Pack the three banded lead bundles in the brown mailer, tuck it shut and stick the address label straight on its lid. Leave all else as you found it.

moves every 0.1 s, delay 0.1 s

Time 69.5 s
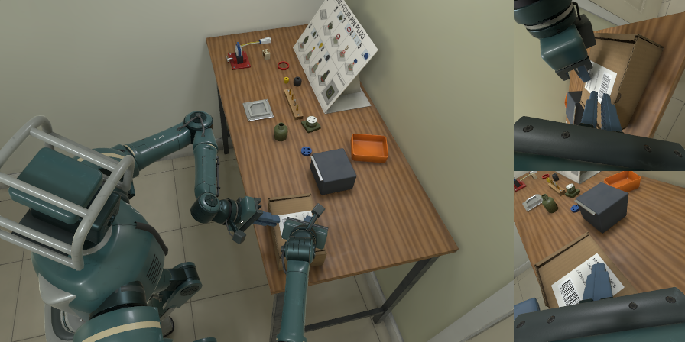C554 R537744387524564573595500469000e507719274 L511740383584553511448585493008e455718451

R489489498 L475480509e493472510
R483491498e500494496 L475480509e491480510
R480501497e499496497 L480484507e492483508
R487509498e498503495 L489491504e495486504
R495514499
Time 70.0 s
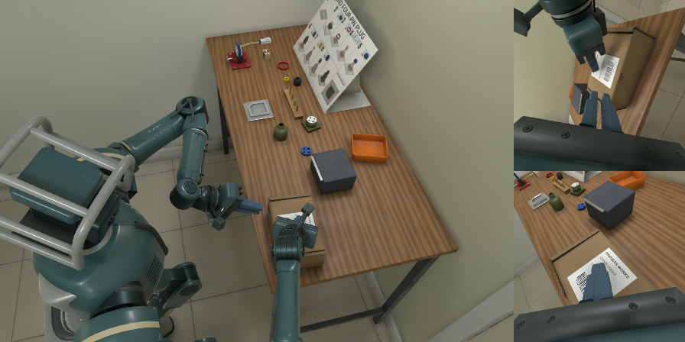C554 R529744386524564573595500469000e507718272 L499731387584553511448585493008e451706456

R499509500
hold
hold
hold
R496496499
R490490498
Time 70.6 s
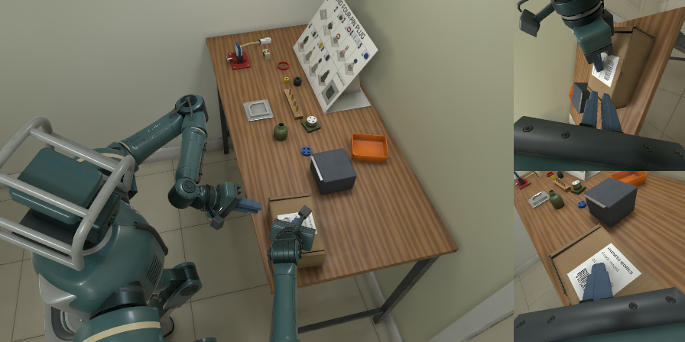C554 R528745386524564573595500469000e507719271 L499731387584553511448585493008e451706456

R483491498
R481501497
R487510498
R495513500
R499509500
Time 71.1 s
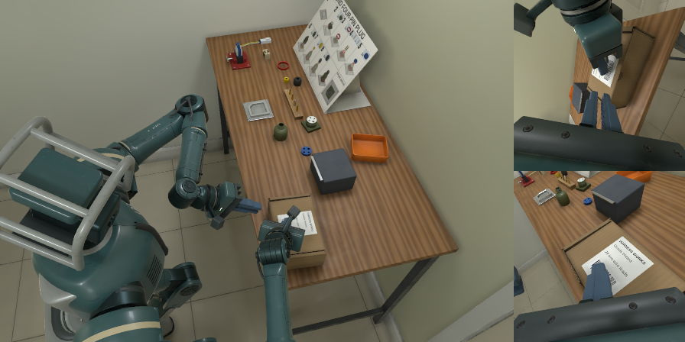C554 R521744385524564573595500469000e506719270 L499731387584553511448585493008e451706456

hold
hold
hold
R500492499499500501540 L499497503500500500540
R499478495499500501540 L497493506500500500540
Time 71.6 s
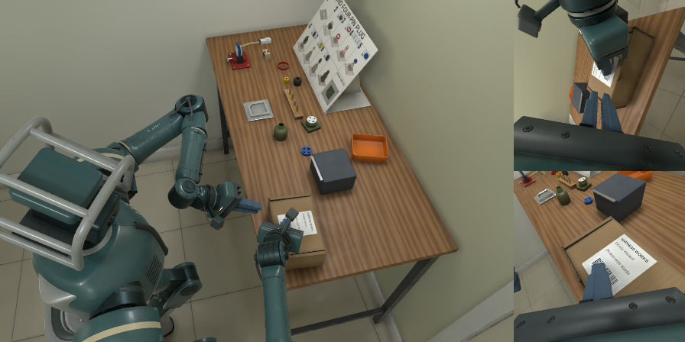C554 R521744384523564573595500469004e506719270 L499730388584553511448585493010e451706456

R492467482500500500540 L495490509500500500540
R485466465499500500540e490479467 L494489510500500500540
R481470455499500500540 L494489509500500500540
R479475454500500500539 L495490509500500500533
R482482460 L497493508
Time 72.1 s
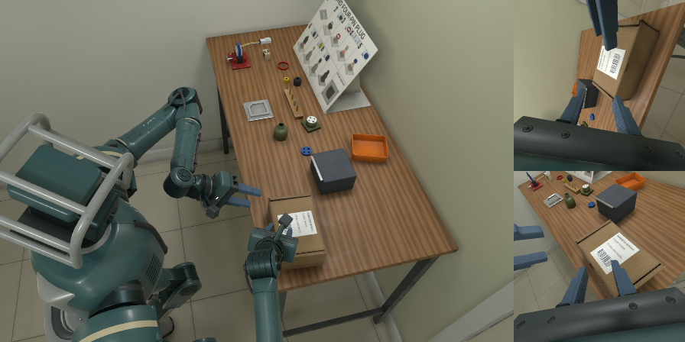C554 R512728366524564573595500469049e499710253 L496725392584553511448585493055e445702461

R486486470 L499494506
R492493483 L500496503
hold
hold
R500500500
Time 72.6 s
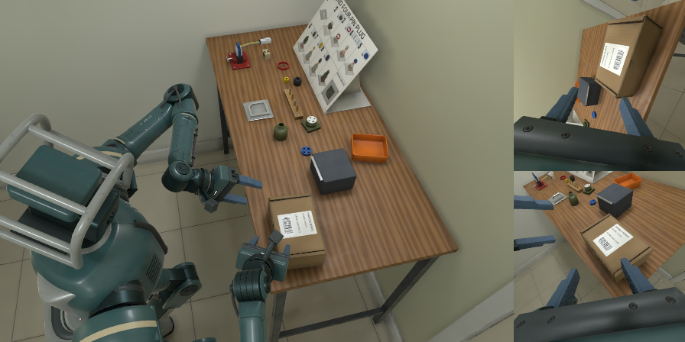C554 R509724358524564573595500469070e494709245 L496723394584553511448585493070e444701463

hold
hold
hold
hold
hold
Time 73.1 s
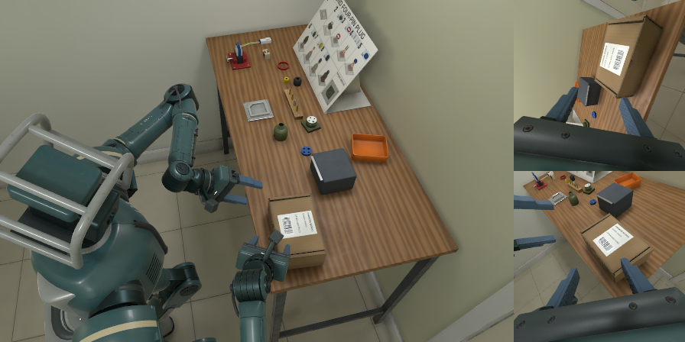C554 R509724358523564573595500469070e494709245 L496723394584553511448585493070e444701463

hold
hold
hold
hold
hold
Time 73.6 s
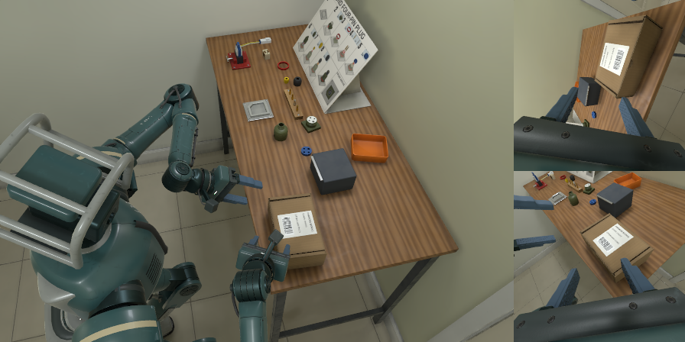C554 R509724358523564573595500469070e494709245 L496723394584553511448585493070e444701463

done
